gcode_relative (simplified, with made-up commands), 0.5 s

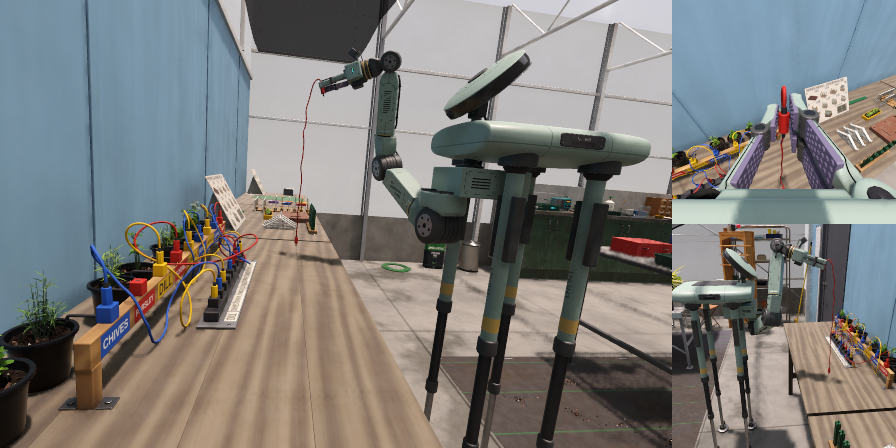R 576 -333 1466, 86 -41 -31, -43 -90 0, 12. Base. Camera 666 971 1174, -13 -98 -16, -99 12 8

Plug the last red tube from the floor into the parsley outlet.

G91 G1 X18.0 Y30.2 Z-55.8 A-0.9 B-1.9 C-2.0 S0.4
